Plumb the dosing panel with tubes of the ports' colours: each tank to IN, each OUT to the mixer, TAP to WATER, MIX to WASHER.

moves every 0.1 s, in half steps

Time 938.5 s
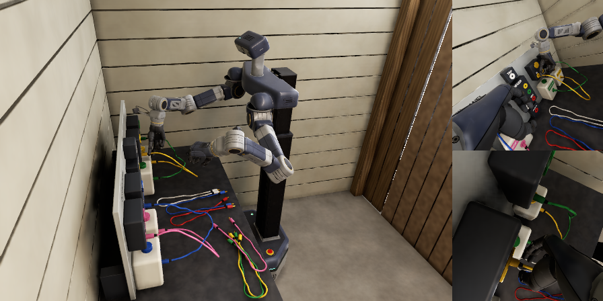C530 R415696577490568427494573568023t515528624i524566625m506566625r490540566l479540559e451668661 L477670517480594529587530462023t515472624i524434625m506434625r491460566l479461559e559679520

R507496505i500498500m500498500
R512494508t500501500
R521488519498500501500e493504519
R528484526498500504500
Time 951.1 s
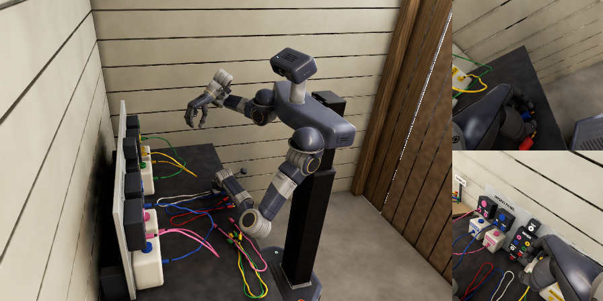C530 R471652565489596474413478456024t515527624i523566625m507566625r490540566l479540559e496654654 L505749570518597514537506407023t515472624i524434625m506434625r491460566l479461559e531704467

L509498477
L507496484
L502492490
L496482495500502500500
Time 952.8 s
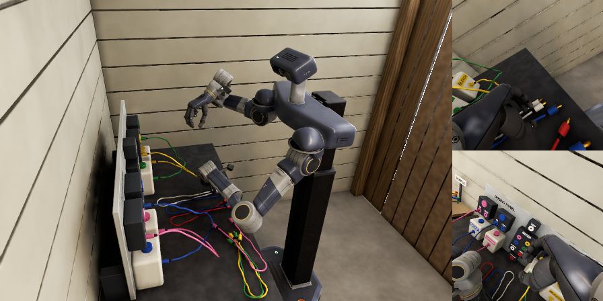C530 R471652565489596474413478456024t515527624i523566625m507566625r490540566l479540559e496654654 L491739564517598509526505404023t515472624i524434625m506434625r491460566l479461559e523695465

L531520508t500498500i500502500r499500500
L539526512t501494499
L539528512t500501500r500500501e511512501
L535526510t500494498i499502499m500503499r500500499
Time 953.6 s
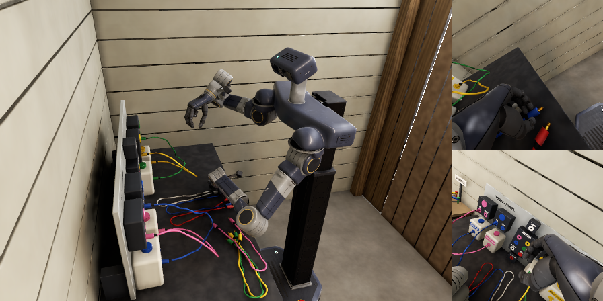C530 R471652565489596474413478456024t515527624i523566625m507566625r490540566l479540559e496654654 L501749567516598510524506403011t516464622i523438624m506439624r490460565l478461558e528700466

Lt499507502i500498501m500496502r500500501l500500501
Lt499511503i501496502m500495503l500500502
Lt499501501i500500501m500499501
Lt500494498i500503499m500503499r500499499l500500499
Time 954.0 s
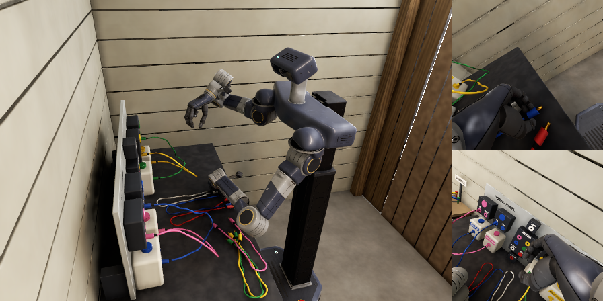C530 R471652565489596474413478456024t515527624i523566625m507566625r490540566l479540559e496654654 L501749567516598510524506403018t515469624i524436626m506437625r490460565l479461559e528701466

L502498499t501490498i499505499m500505499r500500497l500499498
L503494497t501492498i499505499m500504499l501500497
L504482499t501492498i499505499m500504499r500500497l501499498
L503472500t501491497i499506498m500505498r500500497l501499498
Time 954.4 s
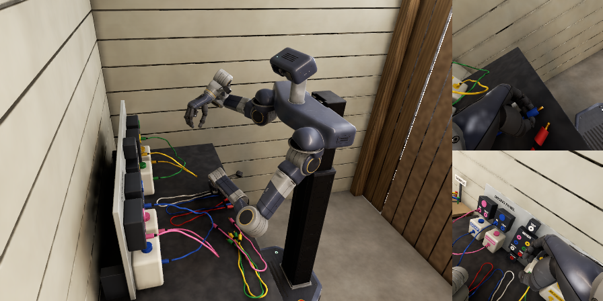C530 R471652565489596474413478456024t515527624i523566625m507566625r490540566l479540559e496654654 L501748567516598509524505403011t515465624i523439625m506439625r490460562l479461556e528700466

L502462499t501489497i499507498l500500498
L502452499t501488497m499506498r500500497l500500498
L503452500t502487496i499507498l500500498
L503462500r500499497l500499498e485480497
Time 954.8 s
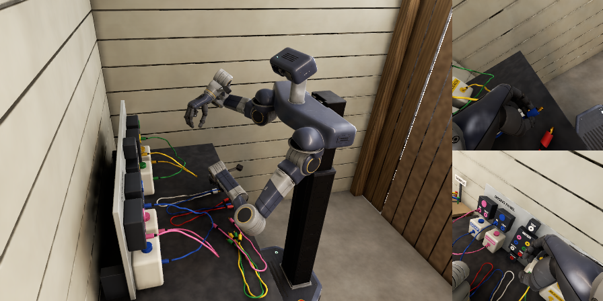C530 R471652565489596474413478456024t515527624i523566625m507566625r490540566l479540559e496654654 L501739567516598509524505403010t515464624i523439625m506440625r490460559l479460554e526697465

L503478500t502487496i499508498m500506498l500499498
L504490499
Li499509497r500499499l500499499
hold
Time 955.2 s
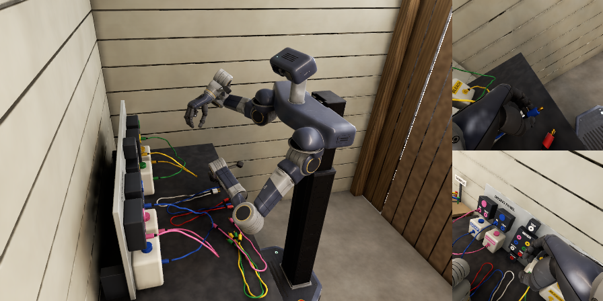C530 R471652565489596474413478456024t515527624i523566625m507566625r490540566l479540559e496654654 L501736567516598509524505403009t515464624i524439626m506441625r490459557l478459552e524695464

L502500499
Li499507497r499499499
L500498497
L495490491
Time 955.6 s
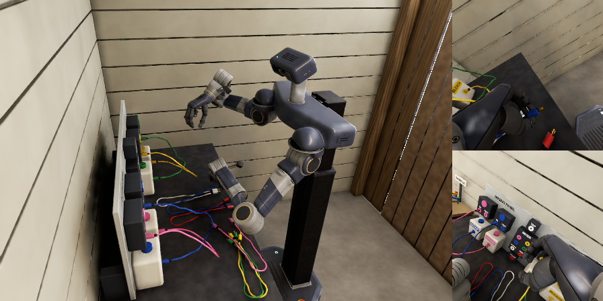C530 R471652565489596474413478456024t515527624i523566625m507566625r490540566l479540559e496654654 L501736567516598510524505403009t515465624i524440625m506441625r490458556l478458551e524695464

L489478481498496501500
L478466469497490500500
L471460459496482498500
L468460456493474495500
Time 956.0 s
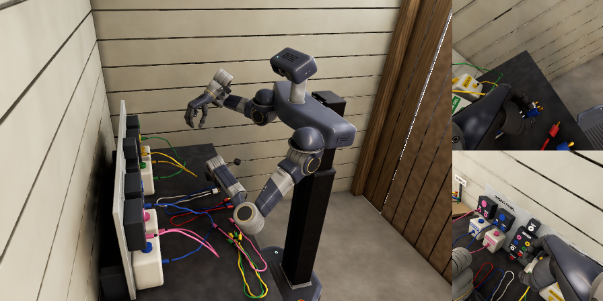C530 R471652565489596474413478456024t515527624i523566625m507566625r490540566l479540559e496654654 L496730561516598509532503405009t515465624i524440625m506441625r490458556l478458551e525692461

L469462458490468495500
L470466462490466495500e494470481
L470470465492466494500e494472484
L469472464492466494500e494474487
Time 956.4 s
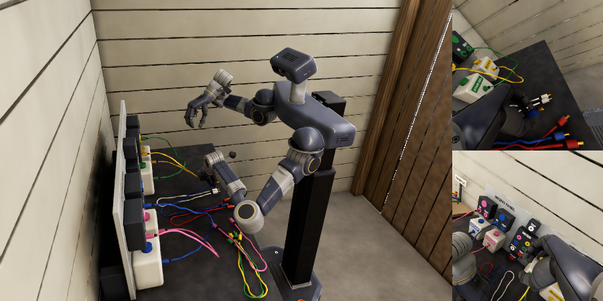C530 R471652565489596474413478456024t515527624i523566625m507566625r490540566l479540559e496654654 L489722552519598507554495416009t515465624i524440625m506441625r490458556l478458551e524686457

L467472462492466494500e494474490
L467474465493464492500e494474490
L467476465493464492500
L467476465492466491500
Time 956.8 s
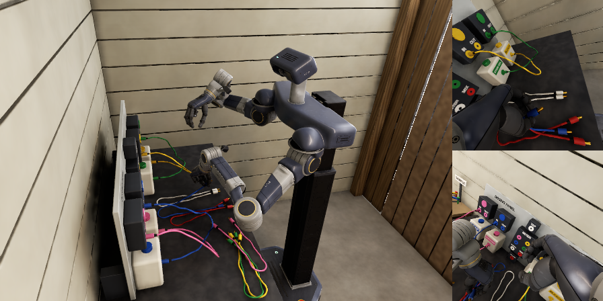C530 R471652565489596474413478456024t515527624i523566625m507566625r490540566l479540559e496654654 L482717545522597507572489432009t515465624i524440625m506441625r490458556l478458551e523681454

L466476466494466490500
L467478468495466491500
L468480469495466491500
L470482471495466491500
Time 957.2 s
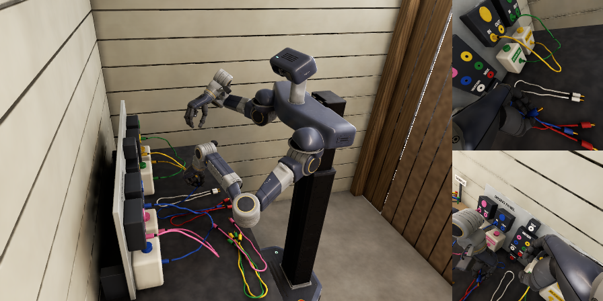C530 R471652565489596474413478456024t515527624i523566625m507566625r490540566l479540559e496654654 L475712538527596509586480453009t515465624i524440625m506441625r490458556l478458551e521676454

L468482472498466491500
L469482474498466491500e490478503
L471484475498464489500e488476505
L472486477499464490500e488482508
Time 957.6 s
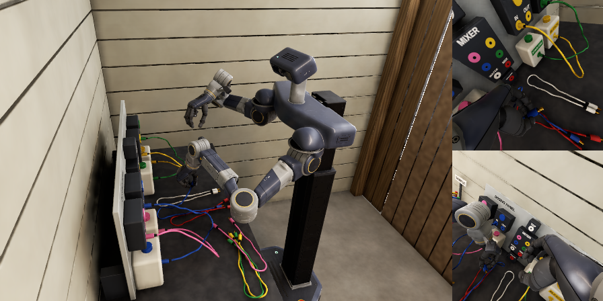C530 R471652565489596474413478456024t515527624i523566625m507566625r490540566l479540559e496654654 L467708532531594515594473478009t515465624i524440625m506441625r490458556l478458551e518672455

L472488479499466490500e488488510
L473488481499466490500e488486510
L474490482502466490500e489486509
L474490485502466490500t503486495i498507498r500499500
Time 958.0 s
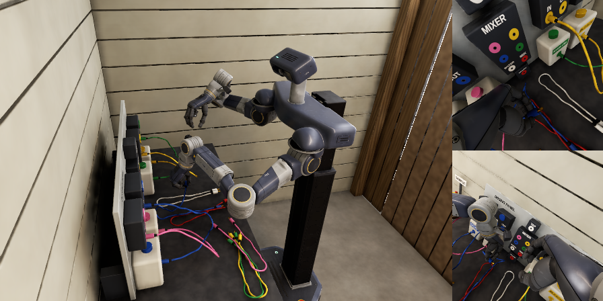C530 R471652565489596474413478456024t515527624i523566625m507566625r490540566l479540559e496654654 L460706528533591526593464506009t515465624i524440625m506441625r490458556l478458551e516669456

L475492487502466490500
L477492488503466492500
L478494490503464492500
L481496493505464490500
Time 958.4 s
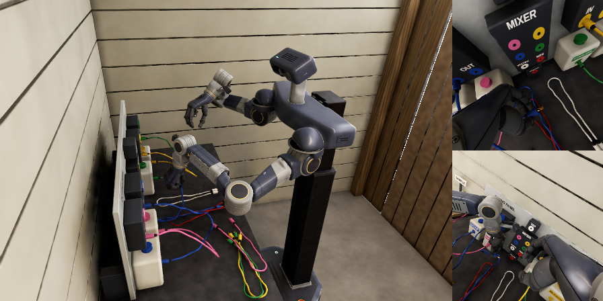C530 R471652565489596474413478456024t515527624i523566625m507566625r490540566l479540559e496654654 L454704526532587537585457529009t515464624i524439625m506441625r490457556l478458551e514668459

L482496494505466490500
L482496494506466492500e492492509
L485496497506466492500
L486498499506466492500
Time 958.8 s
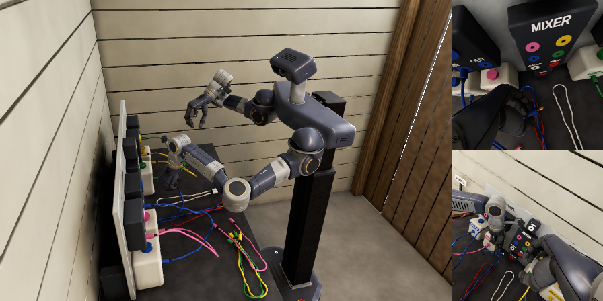C530 R471652565489596474413478456024t515527624i523566625m507566625r490540566l479540559e496654654 L450704525527584547574450546009t515464624i524439625m506441625r490457556l478458551e512666462

L484500500508466493500
L486502502509466495500
L488502505509466495500
L488500505510464494500
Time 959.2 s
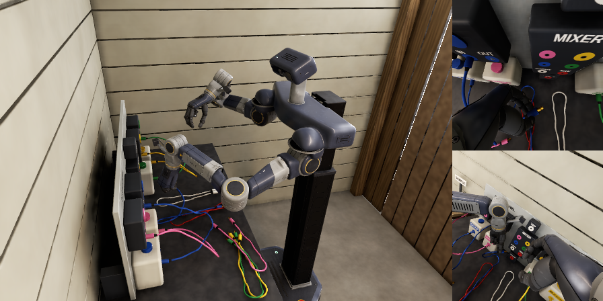C530 R471652565489596474413478456024t515527624i523566625m507566625r490540566l479540559e496654654 L446704526518579558557444560009t515464624i524439625m506441625r490457556l478458551e511668464

L488500505510464494500
L490502506509466495500e498502507
L490502506510466497500e498500504
L490502506511466498500
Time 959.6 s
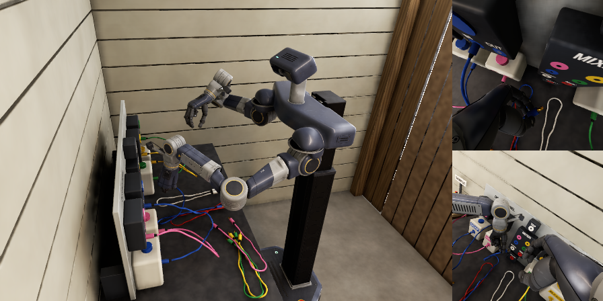C530 R471652565489596474413478456024t515527624i523566625m507566625r490540566l479540559e496654654 L442704528502573568534436569009t515464624i524439625m506441625r490457556l478458551e511669465

L492504507510466497500
L492502507510466499500
L488502505510464499500
L488502505510466499500
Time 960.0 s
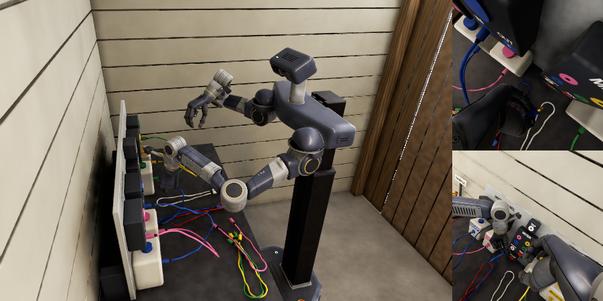C530 R471652565489596474413478456024t515527624i523566625m507566625r490540566l479540559e496654654 L438705530484568572515430570009t515464624i524439625m506441625r490457556l478458551e511672467

L490502503511466501500
L489500502511466501500
L486500499511466501500
L483500499510468502500e500502503
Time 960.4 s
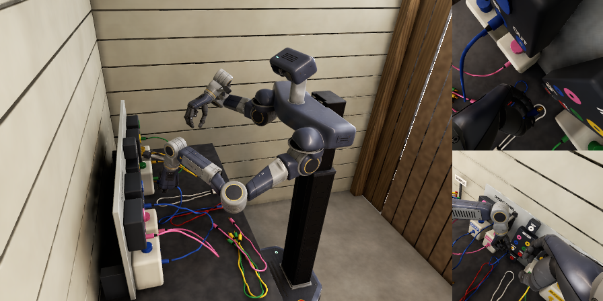C530 R471652565489596474413478456024t515527624i523566625m507566625r490540566l479540559e496654654 L435705530467563571499425566009t515464624i524439625m506441625r490457556l478458551e511674468

L482498494508472503500
L478496490505480503500
L480496488504488502500
L484496490
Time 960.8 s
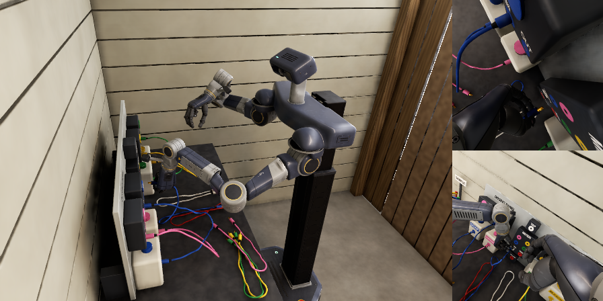C530 R471652565489596474413478456024t515527624i523566625m507566625r490540566l479540559e496654654 L430705529454558567489422561009t515464624i524439625m506441625r490457556l478458551e510674469

L491496492
L497496497
hold
Lt501487496m500506497
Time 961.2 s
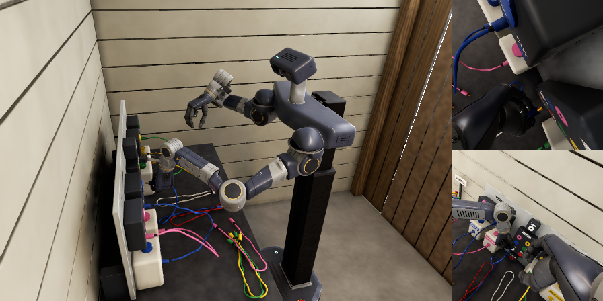C530 R471652565489596474413478456024t515527624i523566625m507566625r490540566l479540559e496654654 L427704528453558566488421560009t515464624i524439625m506441625r490457556l478458551e510674469

hold
L502498499
L496498495500502494500
L489496493502506490500
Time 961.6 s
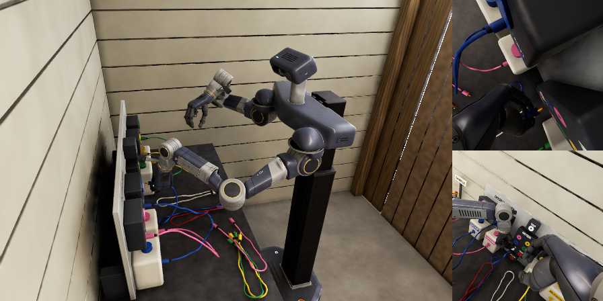C530 R471652565489596474413478456024t515527624i523566625m507566625r490540566l479540559e496654654 L427704528454559567487421560009t515465624i524440625m506441625r490457556l478458551e509673470

L485496492501508489500
L484496490501508489500
L486496493502504493500
L490496495
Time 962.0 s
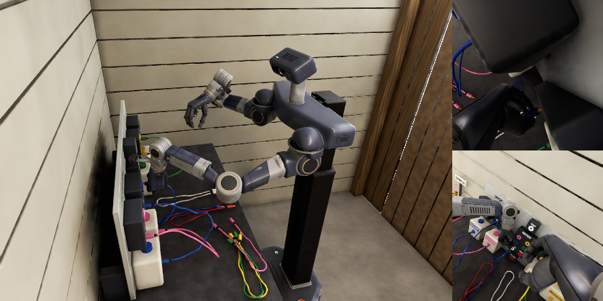C530 R471652565489596474413478456024t515527624i523566625m507566625r490540566l479540559e496654654 L423704526462561570484422560009t515465624i524440625m506441625r490457556l478458551e507669474

L492494494
L493490492t503485495
L492490494498498504500t504483494i499509497m500508496
L491492492t504482493i498510497m500509496
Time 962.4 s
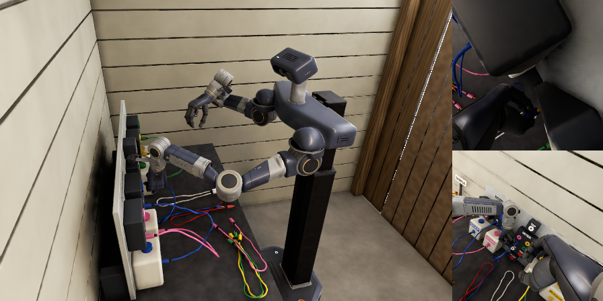C530 R471652565489596474413478456024t515527624i523566625m507566625r490540566l479540559e496654654 L423703526463561570484422560009t514464624i523439625m506441624r490457556l478458551e506668475

L491492492t504481492i498511496
hold
hold
hold
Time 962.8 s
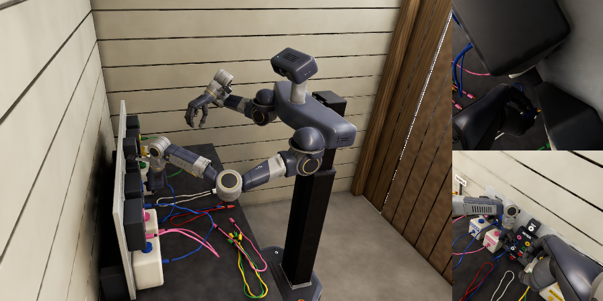C530 R471652565489596474413478456024t515527624i523566625m507566625r490540566l479540559e496654654 L423703526463562569484422561008t514463623i523439625m506441624r490457556l478458551e506668476

L493496495
L497500497
L500502497501500502500
L503502500
